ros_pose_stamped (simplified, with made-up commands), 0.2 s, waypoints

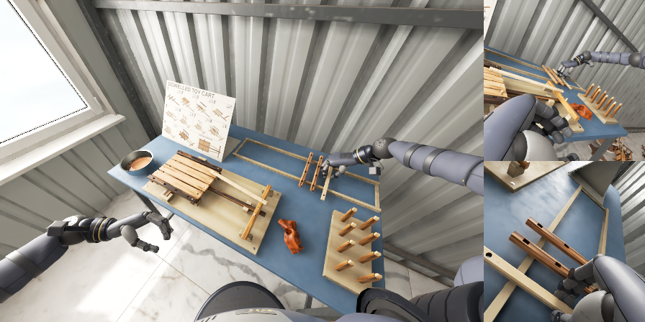R 524 -440 24, 0 0 -100, 58 82 0, 10, tips 15 34 124, 23 59 125, 6 59 125, -10 40 63, -21 39 57. L 296 195 114, -59 -73 -33, -73 66 -16, 20, tips 15 -29 124, 21 -64 126, 4 -64 125, -12 -65 122, -28 -67 110. Base. Camera 130 -9 582, 68 -8 -73, -11 -99 0
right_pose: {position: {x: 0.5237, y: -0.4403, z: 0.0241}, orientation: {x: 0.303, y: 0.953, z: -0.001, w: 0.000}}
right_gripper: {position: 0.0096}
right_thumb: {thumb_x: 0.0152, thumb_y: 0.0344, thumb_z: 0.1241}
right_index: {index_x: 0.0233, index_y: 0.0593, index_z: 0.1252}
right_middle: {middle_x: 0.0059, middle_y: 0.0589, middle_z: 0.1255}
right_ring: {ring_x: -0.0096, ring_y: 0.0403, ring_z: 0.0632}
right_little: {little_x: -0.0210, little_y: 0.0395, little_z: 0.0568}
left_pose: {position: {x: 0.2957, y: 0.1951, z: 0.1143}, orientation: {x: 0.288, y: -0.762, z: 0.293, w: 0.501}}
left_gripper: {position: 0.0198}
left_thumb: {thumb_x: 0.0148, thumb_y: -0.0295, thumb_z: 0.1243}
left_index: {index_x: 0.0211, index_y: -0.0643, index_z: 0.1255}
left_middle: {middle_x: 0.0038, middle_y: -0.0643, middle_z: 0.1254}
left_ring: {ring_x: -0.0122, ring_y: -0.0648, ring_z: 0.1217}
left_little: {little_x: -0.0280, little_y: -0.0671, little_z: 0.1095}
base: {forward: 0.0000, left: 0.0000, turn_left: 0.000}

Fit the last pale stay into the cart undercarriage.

right_pose: {position: {x: 0.5238, y: -0.4403, z: 0.0349}, orientation: {x: 0.303, y: 0.953, z: -0.001, w: 0.000}}
right_gripper: {position: 0.0000}
right_thumb: {thumb_x: 0.0163, thumb_y: 0.0459, thumb_z: 0.1207}
right_index: {index_x: 0.0223, index_y: 0.0533, index_z: 0.1232}
right_middle: {middle_x: 0.0060, middle_y: 0.0519, middle_z: 0.1225}
right_ring: {ring_x: -0.0096, ring_y: 0.0403, ring_z: 0.0602}
right_little: {little_x: -0.0201, little_y: 0.0394, little_z: 0.0549}
left_pose: {position: {x: 0.2958, y: 0.1952, z: 0.1142}, orientation: {x: 0.288, y: -0.762, z: 0.293, w: 0.501}}
left_gripper: {position: 0.0201}
left_thumb: {thumb_x: 0.0146, thumb_y: -0.0288, thumb_z: 0.1248}
left_index: {index_x: 0.0211, index_y: -0.0640, index_z: 0.1258}
left_middle: {middle_x: 0.0038, middle_y: -0.0643, middle_z: 0.1257}
left_little: {little_x: -0.0279, little_y: -0.0670, little_z: 0.1095}
